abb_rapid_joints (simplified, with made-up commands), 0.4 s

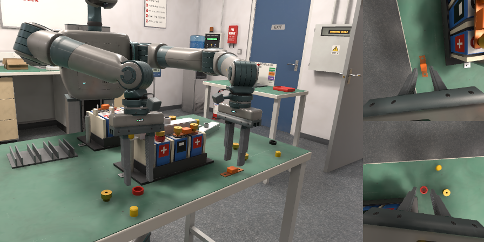R joints 97 6 -112 52 -77 73 -136, 806 -55 41, 14 -1 -99, 0 -100 1, 47. L joints 91 22 -94 48 -87 88 -52, 802 254 46, 0 0 -100, -98 -21 0, 40. Torso joints 649. Base. Camera 1440 -287 378, -85 46 -26, 47 88 5
T_ROB_R: MoveAbsJ [97.5,6.1,-111.8,51.8,-77.0,72.5,-136.2], v10, fine, tool0;
T_ROB_R: g_MoveTo 47.4;
T_ROB_L: MoveAbsJ [91.0,22.2,-94.0,48.5,-87.3,87.7,-51.9], v10, fine, tool0;
T_ROB_L: g_MoveTo 40.3;
Set_torso [649.3];
Set_base [0.0,0.0,0.0];

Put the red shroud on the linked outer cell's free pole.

T_ROB_R: MoveAbsJ [96.9,6.3,-112.0,52.0,-77.4,71.9,-136.1], v10, fine, tool0;
T_ROB_L: MoveAbsJ [91.0,22.2,-94.0,48.4,-87.3,87.7,-52.0], v10, fine, tool0;
